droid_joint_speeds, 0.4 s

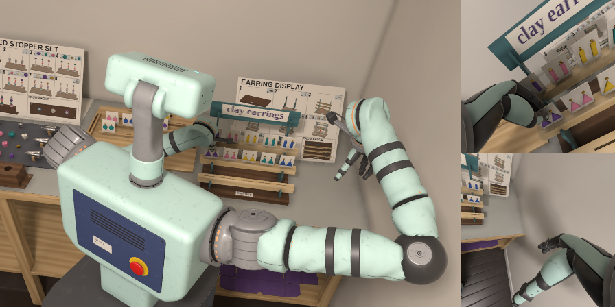R joints 77 102 -37 121 -125 128 -154, 358 -351 422, -23 13 -96, 84 -48 -26, 81, tips 13 -10 103, 18 89 104, 3 90 105. L joints 41 20 -34 106 44 -128 124, 529 117 151, 21 -11 -97, -82 -56 -11, 0, tips 13 -32 104, 18 -45 105, 4 -46 106. Torso joints 288. Base. Camera -461 -389 1089, 69 30 -65, 49 -87 11

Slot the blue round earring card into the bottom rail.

[0.00, 0.00, 0.00, 0.00, 0.00, 0.00, 0.00, 0.00, 0.000, 0.000, 0.000, 0.000, 0.000, 0.000, 0.000, 0.000, 0.000, 0.00, 0.00, 0.00, 0.00, 0.00, 0.00, 0.00, 0.84, 0.000, 0.012, 0.000, 0.000, -0.016, 0.000, 0.000, -0.018, 0.000, 0.000, 0.000, 0.000, 0.000]
